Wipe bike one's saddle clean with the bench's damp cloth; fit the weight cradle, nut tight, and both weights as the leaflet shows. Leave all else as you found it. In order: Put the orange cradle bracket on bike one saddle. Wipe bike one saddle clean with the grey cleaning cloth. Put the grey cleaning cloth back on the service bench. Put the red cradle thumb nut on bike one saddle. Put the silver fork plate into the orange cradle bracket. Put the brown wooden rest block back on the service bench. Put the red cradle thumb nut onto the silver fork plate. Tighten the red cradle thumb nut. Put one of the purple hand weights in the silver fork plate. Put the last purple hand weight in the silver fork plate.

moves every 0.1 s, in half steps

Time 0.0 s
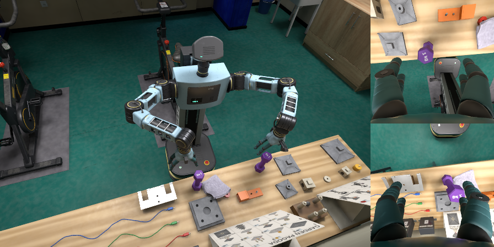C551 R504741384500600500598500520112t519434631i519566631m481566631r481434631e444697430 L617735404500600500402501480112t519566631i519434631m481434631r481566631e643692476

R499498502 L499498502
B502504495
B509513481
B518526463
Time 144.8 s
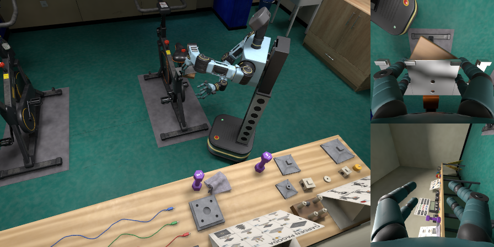C551 R533773548412489453487599501060t518463631i519539631m481538631r481462631e601770648 L518776611497600502405498470091t520555631i519448632m481448632r481555632e532703537

R454518578490552491500
R467520582492554491500
R478522587494554492500
R487522590496554493500
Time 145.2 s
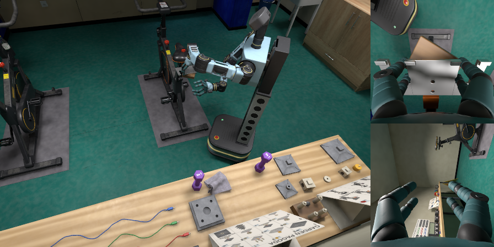C551 R527775561402492480492600500060t518463631i519539631m481538631r481462631e605773645 L518776611497600502405498470091t520555630i519448632m481448632r481555632e532703537

R493524592498554493500
R497526593500554492500
R497526593500556492500
R495524593500554494500
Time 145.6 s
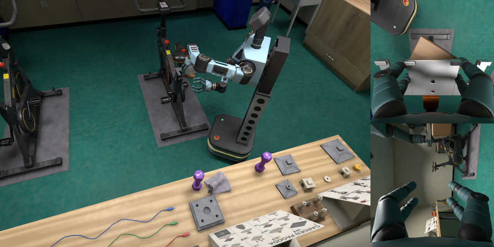C551 R527779576400496509496600502060t518463631i519539631m481538631r481462631e609776643 L518776611497600502405498470091t520555630i519448632m481448632r481555632e532703537

R496520582500548494500
R496518568499540496500
R499512546499528496500
hold
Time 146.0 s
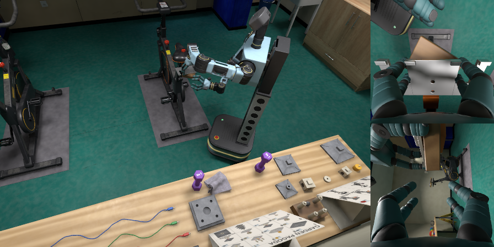C551 R526782586404498529499600502060t518463631i519539631m481538631r481462631e612777640 L518776611497600502405498470091t520555631i519448632m481448632r481555632e532703537

hold
hold
hold
R496502513t500505500i500495500m500495500r500505500
R494502525
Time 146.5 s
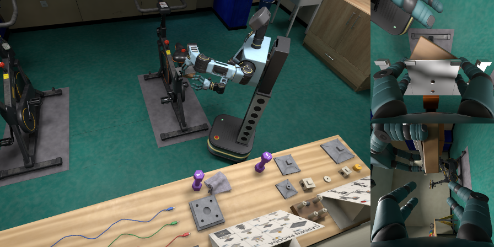C551 R526782587405499531499600502059t518463631i519538631m481538631r481462631e612777639 L518776611497600502405498470091t520555631i519448632m481448632r481555632e532703537

R492502539t500505500i500495500m500495500r500505500
R490502547t500505500i500495500m500495500r500505500
R491502545i500495500m500495500r500505500
R492502541e498496533
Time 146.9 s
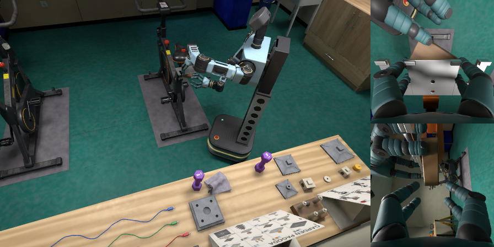C551 R525782592405499531500600502048t518469631i519533631m481533631r481467631e612777644 L518776611497600502405498470091t520555630i519448632m481448632r481555632e532703537

R495502532t500510498i500485497m500485497r500515497
R495500524t500504499i500495499m500495499r500505499
R495500515t500499500i500501500m500501500r500499500
hold
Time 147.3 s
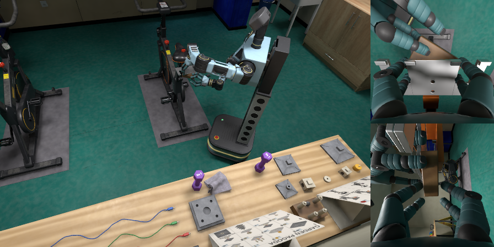C551 R524782597405499531500600502034t518475630i519525630m481525630r481476630e612777648 L518776611497600502405498470091t520555630i519448632m481448632r481555632e532703537

hold
hold
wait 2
Rt500512500i500489500m500489500r500511500
hold
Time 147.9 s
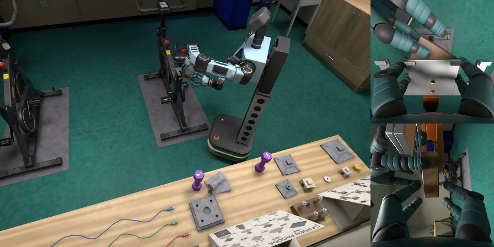C551 R524782597405499531499600502039t518473631i519528631m481528631r481472631e612777648 L518776611497600502405498470091t520555630i519448632m481448632r481555632e532703537

Rt500511500i500489500m500488500r500511500
Rt500501500i500496500m500495500r500505500
Ri500496500m500496500r500504500
Rt500510496i500488496m500489496r500511496
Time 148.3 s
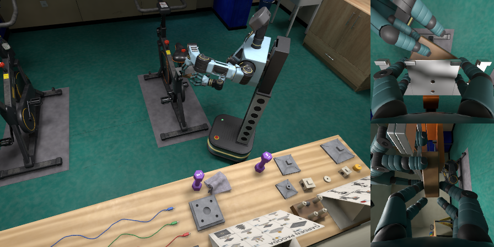C551 R524782597405499531499600502023t518480632i519519631m481517631r481483631e612777648 L518776611497600502405498470091t520555630i519448632m481448632r481555632e532703537

R499502504t500519492i500476489m500478489r500522489
Rt500525489i500470484m500472484r500528484
Rt500522490i500472485m500481489r500520489
Rt500521491i500472486m500485492r500515492
Rt500520492i500473487m500486493r500514493
Ri500474487m500487493r500513493
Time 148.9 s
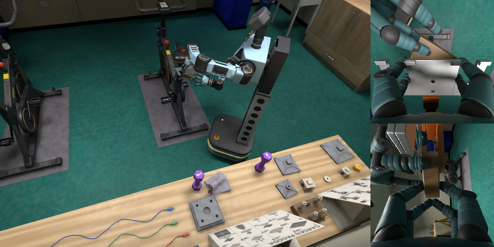C551 R524782597405499531499600502019t518482631i519517630m481506627r481494627e612777648 L518776611497600502405497470091t520555631i519448632m481448632r481555632e532703537

Rt500519493i500475488m500487494r500512494
Rt500518493m500488494
Ri500477489m500490495r500510495
Rt500517493i500478490m500491495r500509495 L500512506
Rt500516494i500479491m500492496r500509496 L500506506
Ri500480491r500508496 L500496506
L500488506
Rt501515495i500481492m500493497 L500478506
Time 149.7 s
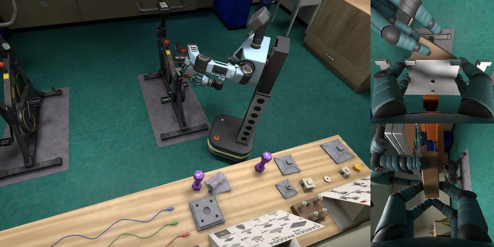C551 R524782597405499531499600502019t518481631i519517630m481506627r481494627e612777648 L518776611498600502405499470091t520555631i519448632m481448632r481555632e532703537

Rr500507496 L502470507
L503470505
Rt500515495r500507497 L504474501
hold
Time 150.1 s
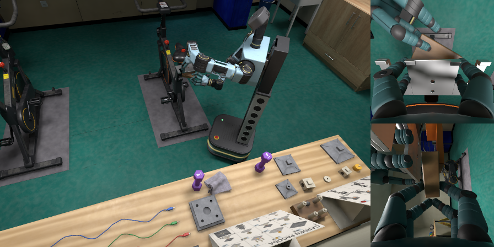C551 R524782598405499531500600502019t519482631i519517631m481506627r481494627e612777648 L518771612499600504405500470090t519554631i519448632m481448632r481555632e533702536

hold
L502496501
Rt500513495i500482492m500495497r500506497
Ri500482493r500505498
Rt500513496i500483493m500495498
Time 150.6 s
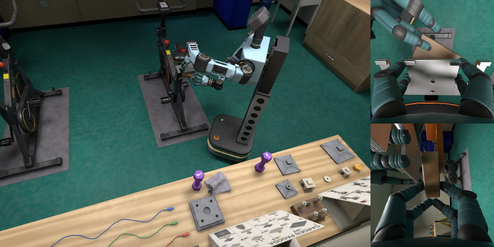C551 R524782598405499531500600502019t518482631i519518631m481506627r481494627e612777648 L518771612499600504405500470090t519554631i519448632m481448632r481555632e533701536

Ri500482493
Ri500481492m500494497r500506497
hold
Ri500482493m500495498r500505498
R501500498500498500500t500512496i500483493m500496498r500504498
R500498492500496500500i500484493
R499498483500492500500m500497498r500503498
R497496476500488500500
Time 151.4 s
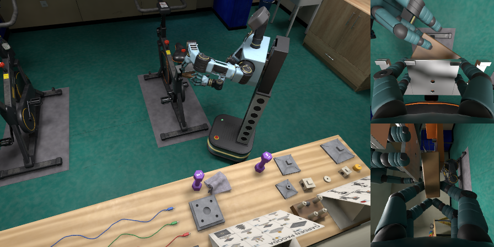C551 R524782597404499529499600502020t518482631i519518631m481506627r481494627e612777648 L518771612499600504405500470090t519554631i519448632m481448632r481555632e533701536

R497496470500486500500
R497494470500484500500 Lt500474501i499540497m499540497r499458498
R499496462498482499500i500481492m500495498r500505498
R502496451498474501500 Li499540497m499540497r499458498
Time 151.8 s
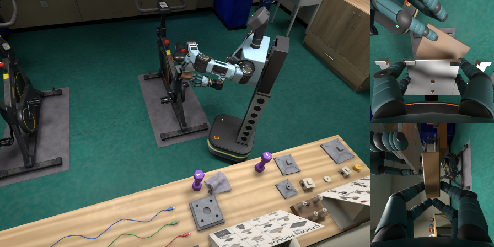C551 R523782592402499521500600502020t518483631i519519631m481506627r481494627e611776648 L518771611499600504405500470090t519554631i519448632m481448632r481555632e533701536

R505496437499468502500 Li499540497m499540497r499458498
R508498425499464502500 Li499540497m499540497r499458498
R510498419500460500500 Li499540497m499540497r499458498
R510498417500460500500 Li499540497m499540497r499458498
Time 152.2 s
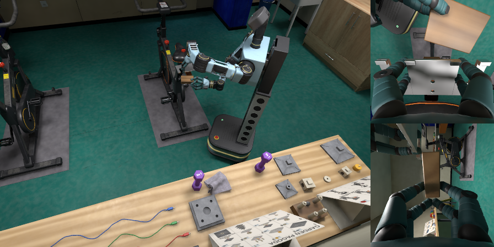C551 R523781580400499503499600501020t518483631i519518631m481506627r481494627e610775648 L518771612499600504405500470090t519554631i519448632m481448632r481555632e533701536

R510498417500458500500 Li499540497m498540497r498458498
R508498417500458500500 Li498540497m498540497r498458498
R509500423500460500500 Li498540497m498540497r498458498
R508500433502466501500 Li498540497m498540497r498458498
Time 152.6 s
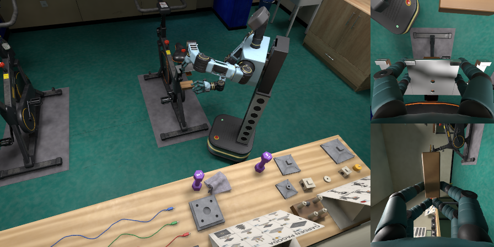C551 R524781566402499481499600501020t518483631i519518631m481506627r481494627e607774647 L518771611499600504405500470090t519554631i519448632m481448632r481555632e533701536

R506498452502476501500 Li498540497m498540497r498458498
Li498540497m498540497r498458498
R503498489500492500500 Li498540497m498540497r498458498
Li498540497m498540497r498458498
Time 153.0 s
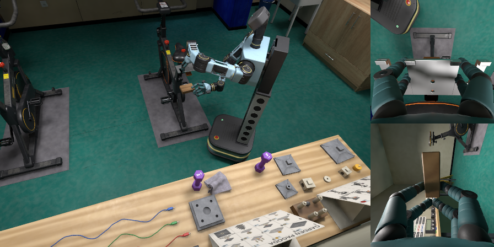C551 R525781560404499471499600501020t518483631i519518631m481506627r481494627e605773647 L518771611499600504405500470090t519554631i519448632m481448632r481555632e533701536

Li498540497m498540497r498458498
Li498540497m498540497r498458498
Li498540497m498540497r498458498
Li498540497m498540497r498458498
Li498540497m498540497r498458498
Lt500474501i498540497m498540497r498458498
Li498540497m498540497r498458498
Li498540497m498540497r498458498
R504498499 Li498540497m498540497r498458498
R505496497 Li498540497m498540497r498458498
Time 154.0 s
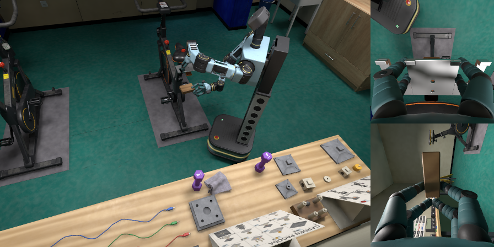C551 R525781560405499470499600501020t518483631i519518631m481506627r481494627e605773647 L518771611499600504405500470090t520554631i519448632m481448632r481555632e533701536

Li498540497m498540497r498458498
Li498540497m498540497r498458498
Li498540497m498540497r498458498
Li498540497m498540497r498458498
Li498540497m498540497r498458498
Li498540497m498540497r498458498
L504500501502500501500i497540497m497540497r497458498
L504506501504500501500i497540497m497540497r497458498
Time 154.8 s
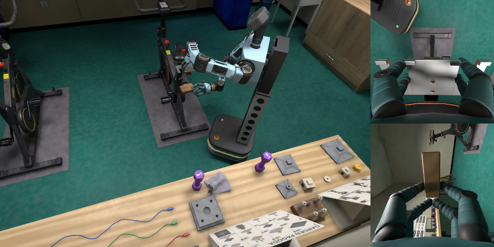C551 R525781560405499470499600501020t518483631i519518631m481506627r481494627e605773647 L518771612499600504405500470090t520554631i519448632m481448632r481555632e533701536

L504512501506502502500i497540497m497540497r497458498
L504518501506502502500i497540497m497540497r497458498
L506520502505502504500i497540497m497540497r497458498e499504498
L506522502505500504500i497540497m497540497r497458498e499502502
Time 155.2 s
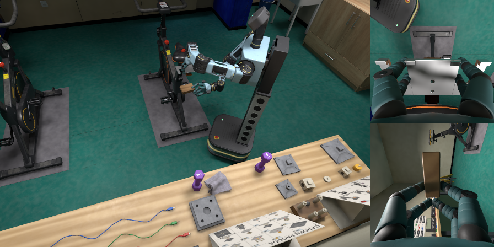C551 R525781560405499470499600501020t518483631i519518631m481506627r481494627e605773647 L518774612498600507404500471090t520554631i519448632m481448632r481555632e532702535

Re494496500 L506520502i497540497m497540497r497458498e499506502
L504518501i497540497m497540497r497458498e499508504
L502516501i497540497m497540497r497458498
L500512500i497540497m497540497r497458498
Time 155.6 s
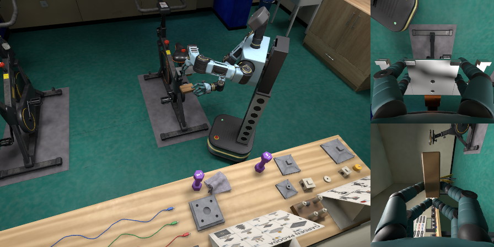C551 R525781560405499470499600501020t518483631i519518631m481506627r481494627e605773647 L519778612497600508404499471090t520554631i519448632m481448632r481555632e532703535

L502508501i497540497m497540497r497458498
Lt500475501i497540497m497540497r497458498
Li497540497m497540497r497458498
Li497540497m497540497r497458498
Li497540497m497540497r497458498
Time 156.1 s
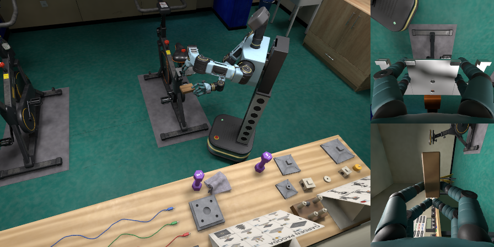C551 R525781560405499470499600501020t518483631i519518631m481506627r481494627e604773647 L519779612497600508404499471090t520554631i519448632m481448632r481555632e532704535

Li497540497m497540497r497458498
L502498501i497540497m497540497r497458498
L502506501i497540497m497540497r497458498
Rt501510497i499481492m500496498r500504498 L502516501i497540497m497540497r497458498
L502522501i497540497m497540497r497458498
L502522501i497540497m497540497r497458498
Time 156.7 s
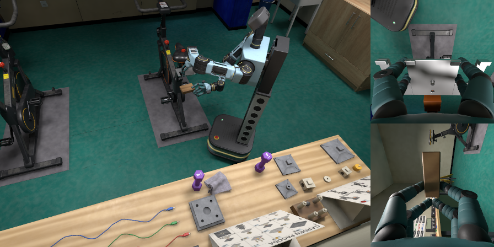C551 R525781560405499470499600501020t519482631i519518630m481506627r481494627e604773647 L518781612497600508404499471090t520554631i519448632m481448632r481555632e532705535

L504514501i497540497m497540497r497458498
Ri499483493 L504506499i497540497m497540497r497458498
Li497540497m497540497r497458498
Li497540497m497540497r497458498
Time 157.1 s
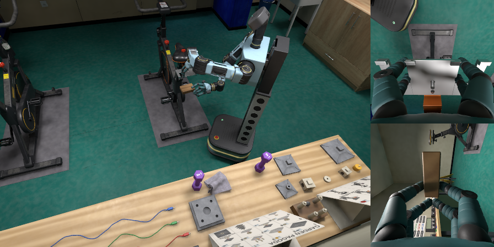C551 R525781560405499470499600501020t519482631i519518630m481506627r481494627e604773647 L519783612497600508404500471090t520554631i519448632m481448632r481555632e532706536

Li497540497m497540497r497458498
Rm500497499r500503499 L502504501t500477502i497537498m497537498r497462499
Lt500490501i499517501m499517501r499483501
Lt500501500i500499500m500499500r500501500
R502498501t499510497i500484494 Lt500503500i500497500m500497500r500503500
Lt500504500i500496500m500496500r500504500
Rm500497499r500503499 Lt499506500i500495500m500494500r500505500
